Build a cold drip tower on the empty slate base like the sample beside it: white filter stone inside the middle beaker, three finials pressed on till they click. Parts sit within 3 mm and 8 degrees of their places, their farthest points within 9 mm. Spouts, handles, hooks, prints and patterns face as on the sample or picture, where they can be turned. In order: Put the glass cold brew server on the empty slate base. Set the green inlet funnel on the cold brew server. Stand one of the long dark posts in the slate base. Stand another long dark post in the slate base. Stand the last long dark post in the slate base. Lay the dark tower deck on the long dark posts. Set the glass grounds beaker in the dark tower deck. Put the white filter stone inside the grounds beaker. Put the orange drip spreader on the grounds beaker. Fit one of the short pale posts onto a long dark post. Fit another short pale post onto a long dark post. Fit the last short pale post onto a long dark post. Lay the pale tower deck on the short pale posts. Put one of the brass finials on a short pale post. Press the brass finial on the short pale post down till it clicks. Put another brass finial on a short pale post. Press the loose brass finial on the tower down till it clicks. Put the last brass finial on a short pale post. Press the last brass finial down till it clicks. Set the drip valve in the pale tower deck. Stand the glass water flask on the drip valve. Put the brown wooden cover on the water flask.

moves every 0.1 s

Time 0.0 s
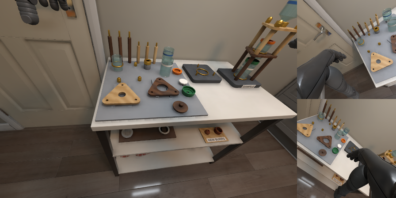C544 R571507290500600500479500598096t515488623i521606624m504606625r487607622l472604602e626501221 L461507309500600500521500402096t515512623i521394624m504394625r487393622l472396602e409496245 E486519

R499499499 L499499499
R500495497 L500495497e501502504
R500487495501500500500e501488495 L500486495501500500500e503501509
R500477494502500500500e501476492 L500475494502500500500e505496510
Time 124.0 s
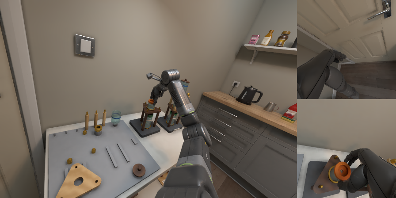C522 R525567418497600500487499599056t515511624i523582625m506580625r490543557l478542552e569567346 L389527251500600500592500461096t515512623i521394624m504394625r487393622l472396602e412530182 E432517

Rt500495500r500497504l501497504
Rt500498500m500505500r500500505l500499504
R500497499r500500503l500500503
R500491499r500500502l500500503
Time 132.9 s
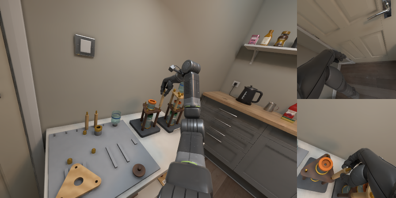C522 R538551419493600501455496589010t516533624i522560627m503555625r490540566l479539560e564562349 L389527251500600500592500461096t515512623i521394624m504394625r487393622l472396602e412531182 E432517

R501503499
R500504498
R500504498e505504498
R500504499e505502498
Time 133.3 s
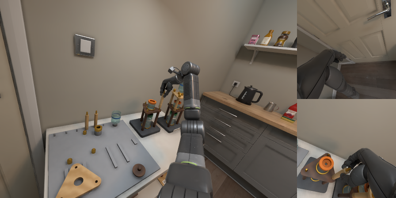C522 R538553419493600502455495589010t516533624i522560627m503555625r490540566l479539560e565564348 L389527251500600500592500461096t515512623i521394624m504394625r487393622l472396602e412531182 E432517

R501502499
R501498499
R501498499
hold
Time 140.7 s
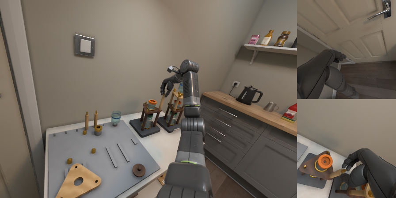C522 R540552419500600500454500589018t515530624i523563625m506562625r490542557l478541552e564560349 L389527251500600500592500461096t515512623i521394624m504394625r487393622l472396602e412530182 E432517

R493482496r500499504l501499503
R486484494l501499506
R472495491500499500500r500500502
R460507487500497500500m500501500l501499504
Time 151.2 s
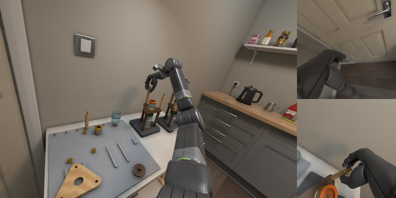C522 R515553429495600506439492579021t515529624i523565626m506565625r490541566l478539560e558552351 L390526251500600500592500461096t515512623i521394624m504394625r487393622l472396602e412530182 E432517

R501487499496500497500
R501488498496501496500
R501492498497500497500
hold
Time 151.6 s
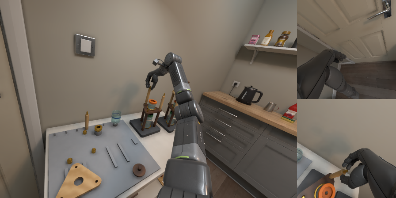C522 R515549429499600501439499580021t515529624i523565626m506565625r490541566l478539560e554545351 L390527251500600500592500461096t515512623i521394624m504394625r487393622l472396602e412530182 E432517

hold
hold
hold
Rt500503500i500495500m500496500
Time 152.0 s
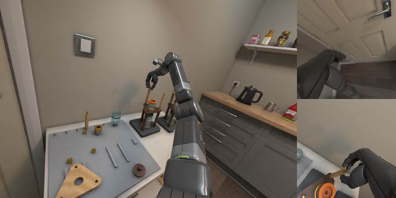C522 R515549429499600500439499579020t515529624i523564626m506564625r490541566l478539560e554544351 L390526251500600500592500461096t515512623i521394624m504394625r487393622l472396602e412530182 E432517

Rt500504500i500494500m500495500
Rt500504500i500494500m500495500
Rt500504500i500496500m500495500
Rt500504500
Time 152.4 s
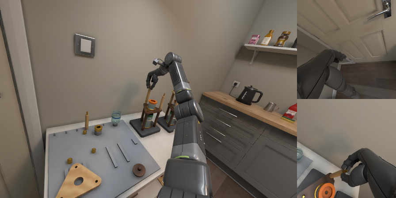C522 R515549429499600500439499579009t515534624i524557626m506558626r490541566l478539560e554544351 L390526251500600500592500461096t515512623i521394624m504394625r487393622l472396602e412530182 E432517

Rt501500500i500498499m500499499
Rt501505498i500496498m500497498r500500499l501500499
Rt501511497i499493498m500494498r500500497l501500497
R500499499t500507498i499496499m500496499
R500501499r500500497l501500497
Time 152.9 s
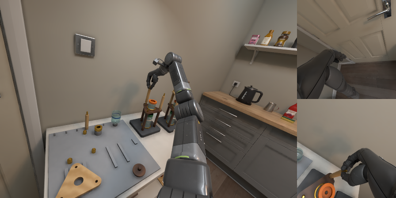C522 R515549429499600501439499579003t516537624i523553625m507557625r490541563l479539557e554544351 L390526251500600500592500461096t515512623i521394624m504394625r487393622l472396602e412530182 E432517

R500504499t500507498i500498499m499495498r500500497l501500498
R500506499i500497499l500500498
R501507499t500509497r500500497l500500498
R502508499i499496499m500494497l500500498
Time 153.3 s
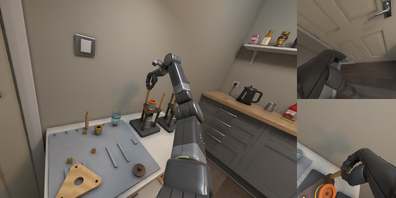C522 R515550429499600501439499579002t516538623i524553625m506557625r490540560l479539555e554545352 L390527251500600500592500461096t515512623i521394624m504394625r487393622l472396602e412530182 E432517

R502509499t501509497i498495498m500493497r500501497l500501498
R503510499m500494497l500501498
R503510499r500501498
R503510500t500508498i499496499r500501498l500501499
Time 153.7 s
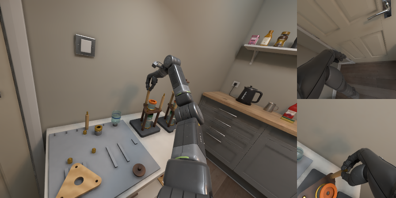C522 R515552429499600501439498579002t516538623i523554625m506557625r490541557l478540552e555548352 L390527251500600500592500461096t515512623i521394624m504394625r487393622l472396602e412530183 E432517

R503510500
R503511499
R502511499r499501499l500501499
R503513499t500506498i499497499m500495498
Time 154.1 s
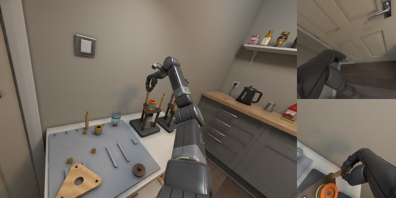C522 R515553429498600502439497579002t516538624i523553625m506557625r490542556l478542551e556549352 L390527251500600500592500461096t515512623i521394624m504394625r487393622l472396602e412530183 E432517

R501499500500500500500t500504498m500496498r500501500
R502499501499501499500t500504499i500498499l501500501
R501500500r500500501l501499501
Rm500497499
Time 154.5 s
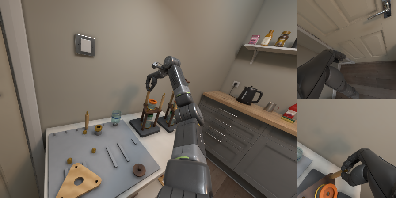C522 R515553429499600501440498580003t515537624i524553625m506557625r490543556l478542551e556548351 L390527251500600500592500461096t515512623i521394624m504394625r487393622l472396602e412530182 E432517

R502500497r500500501
hold
hold
R502500499499500500500
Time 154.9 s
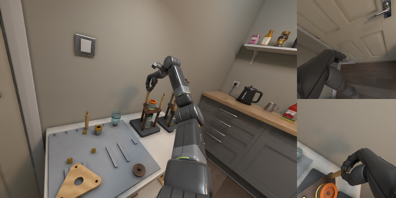C522 R515553429499600501440498580003t515538624i524553625m506557625r490543557l478541552e556548351 L390526251500600500592500461096t515512623i521394624m504394625r487393622l472396602e412530182 E432517

R502500500
Rt500504499l500500501
R500500500500500499500
Rt500503499r500500501
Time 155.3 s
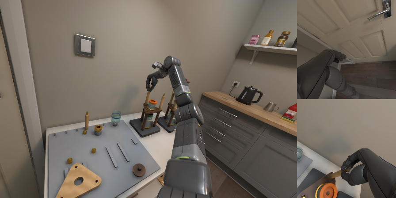C522 R515553429499600500440499580003t515538624i524553625m506557625r490543557l478541552e555548351 L390526251500600500592500461096t515512623i521394624m504394625r487393622l472396602e412530182 E432517

hold
hold
R501499498t500502499i500499500m500498499
R501498498t500501500i500499500m500499500
Rt500499500i500501500m500501500
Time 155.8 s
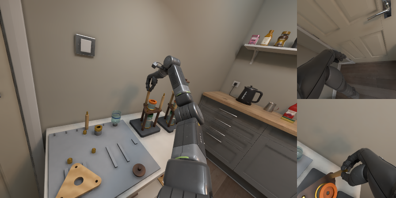C522 R515553429499600500440499580003t515537624i524553625m506557625r490543558l478541553e555547351 L390527251500600500592500461096t515512623i521394624m504394625r487393622l472396602e412530182 E432517

Rt500498500i500502500m500502500
Rt500498500i500503500m500503500
R501497499t500497500i500503500m500503500
R501491499t500493500i501510500m500507500r500499501l500500501
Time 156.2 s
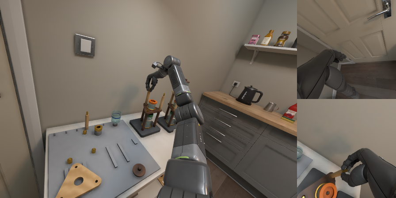C522 R515553429500600500440499580008t515535624i524556625m506560625r490543558l478541553e555547351 L390526251500600500592500461096t515512623i521394624m504394625r487393622l472396602e412530182 E432517

R499484498t500490501i500513501m500509500r500500503l500500503
R493482494r500498506l501498505
R484486489500499500500
R472498482500498500500t500498500l501499503
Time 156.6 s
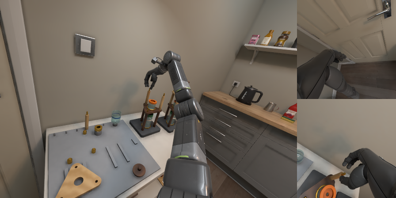C522 R512547428499600500439499579028t515525625i524568626m506569625r490541563l479539557e553543351 L390526251500600500592500461096t515512623i521394624m504394625r487393622l472396602e412530182 E432517

R462509477500497500500i500501500r500500502l500500502
R457517475500497500500r500500502
R456519474500497500500
R456520473500497501500
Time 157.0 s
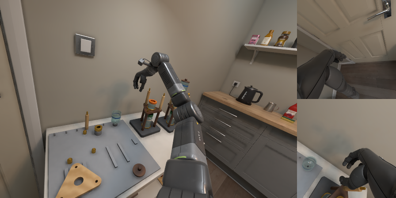C522 R495553418500600501436500577029t515525625i524569626m506569626r490540566l479539559e554548351 L390526251500600500592500461096t515512623i521394624m504394625r487393622l472396602e412530182 E432517

R456520473500497501500
R456520474
R456521474500497500500
R456521474500497500500
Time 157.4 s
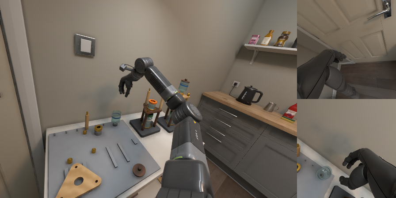C522 R476563407500600501433499574029t515525625i524569626m506569626r490540566l479539559e553548352 L390526251500600500592500461096t515512623i521394624m504394625r487393622l472396602e412530182 E432517

R457521475500497500500
R456521474500497501500
R456521474500497501500e480493503
R457521474500497501500e476492503
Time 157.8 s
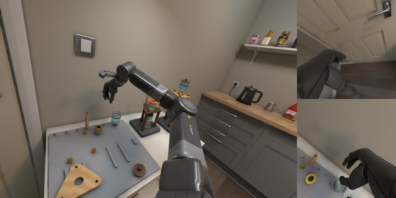C522 R457572397500600501430499571029t515525625i524569626m506569626r490540566l479539559e546545353 L390526251500600500592500461096t515512623i521394624m504394625r487393622l472396602e412530182 E432517

R458521475500497500500e475492502
R461519477500497500500
R467517480
R476512485500499501500
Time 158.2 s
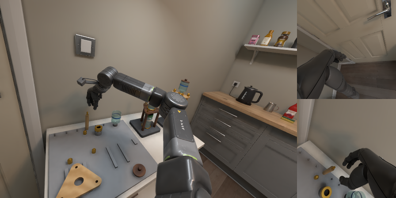C522 R441582388501600501427500569029t515525625i524569626m506569626r490540566l479539559e535541354 L390527251500600500592500461096t515512623i521394624m504394625r487393622l472396602e412530182 E432517

R484507490500499501500
R493503495
R499500498
hold
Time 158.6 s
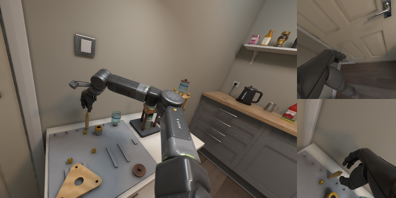C522 R436584386500600500427500568029t515525625i524569626m506569626r490540566l479539559e532541354 L390527251500600500592500461096t515512623i521394624m504394625r487393622l472396602e412530182 E432517

hold
R500505499
R500514499
R501522499
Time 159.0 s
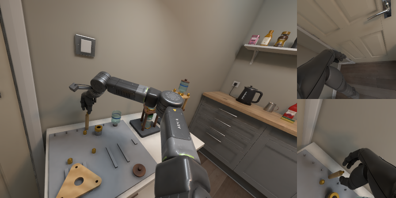C522 R436588386500600500427500568029t515525625i524569626m506569626r490540566l479539559e532541354 L390527251500600500592500461096t515512623i521394624m504394625r487393622l472396602e412530182 E432517

R500524499
R500521499
R501514499
R501506499
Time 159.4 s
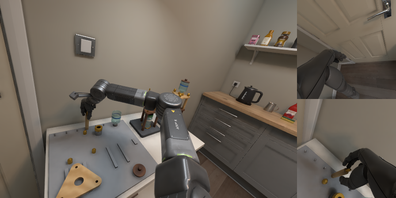C522 R436596386500600500427500568029t515525625i524569626m506569626r490540566l479539559e532543354 L390527251500600500592500461096t515512623i521394624m504394625r487393622l472396602e413530182 E432517

hold
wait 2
Rt501508500i498497500m498496501
hold
Rt501508500i498497500
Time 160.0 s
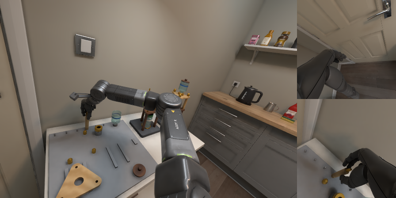C522 R436597386500600500427500568022t516530625i522567626m504566626r490540566l479539559e532544354 L390527251500600500592500461096t515512623i521394624m504394625r487393622l472396602e412530182 E432517

Ri499497500m499496500
Ri500497500
Ri500497500m500496500
Ri500497500m500496500
